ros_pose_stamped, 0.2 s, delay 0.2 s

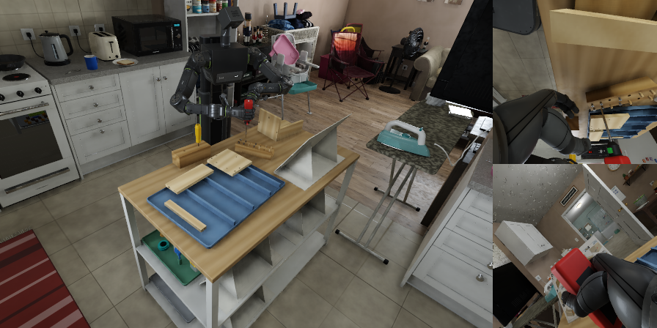R 626 -140 1043, 7 100 0, 99 -7 12, 7, tips 18 24 101, 14 49 100, 4 38 96, -12 42 98, -26 53 92. L 512 -96 953, 78 -62 -1, 24 28 93, 44, tips 13 -11 105, 20 -68 105, 5 -67 105, -9 -33 55, -18 -33 50. Base. Camera 1744 -946 1646, -67 47 -57, 53 84 7
right_pose: {position: {x: 0.6256, y: -0.1404, z: 1.0433}, orientation: {x: -0.488, y: -0.512, z: -0.545, w: 0.450}}
right_gripper: {position: 0.0067}
right_thumb: {thumb_x: 0.0178, thumb_y: 0.0245, thumb_z: 0.1015}
right_index: {index_x: 0.0144, index_y: 0.0493, index_z: 0.1002}
right_middle: {middle_x: 0.0037, middle_y: 0.0382, middle_z: 0.0964}
right_ring: {ring_x: -0.0117, ring_y: 0.0421, ring_z: 0.0978}
right_little: {little_x: -0.0263, little_y: 0.0534, little_z: 0.0919}
left_pose: {position: {x: 0.5120, y: -0.0965, z: 0.9526}, orientation: {x: 0.571, y: 0.426, z: 0.181, w: 0.678}}
left_gripper: {position: 0.0439}
left_thumb: {thumb_x: 0.0130, thumb_y: -0.0111, thumb_z: 0.1046}
left_index: {index_x: 0.0195, index_y: -0.0679, index_z: 0.1049}
left_middle: {middle_x: 0.0050, middle_y: -0.0672, middle_z: 0.1052}
left_ring: {ring_x: -0.0085, ring_y: -0.0334, ring_z: 0.0553}
left_little: {little_x: -0.0181, little_y: -0.0329, little_z: 0.0501}
base: {forward: 0.0000, left: 0.0000, turn_left: 0.000}

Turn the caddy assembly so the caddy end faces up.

right_pose: {position: {x: 0.6276, y: -0.1390, z: 1.0458}, orientation: {x: -0.489, y: -0.513, z: -0.547, w: 0.446}}
right_gripper: {position: 0.0000}
right_thumb: {thumb_x: 0.0168, thumb_y: 0.0541, thumb_z: 0.0904}
right_index: {index_x: 0.0171, index_y: 0.0333, index_z: 0.0937}
right_middle: {middle_x: 0.0050, middle_y: 0.0307, middle_z: 0.0917}
right_ring: {ring_x: -0.0086, ring_y: 0.0324, ring_z: 0.0926}
right_little: {little_x: -0.0218, little_y: 0.0479, little_z: 0.0912}
left_pose: {position: {x: 0.5093, y: -0.0989, z: 0.9542}, orientation: {x: 0.576, y: 0.414, z: 0.183, w: 0.681}}
left_gripper: {position: 0.0437}
left_thumb: {thumb_x: 0.0129, thumb_y: -0.0113, thumb_z: 0.1046}
left_ring: {ring_x: -0.0086, ring_y: -0.0334, ring_z: 0.0551}
left_little: {little_x: -0.0179, little_y: -0.0329, little_z: 0.0502}
base: {forward: -0.0001, left: -0.0001, turn_left: 0.000}
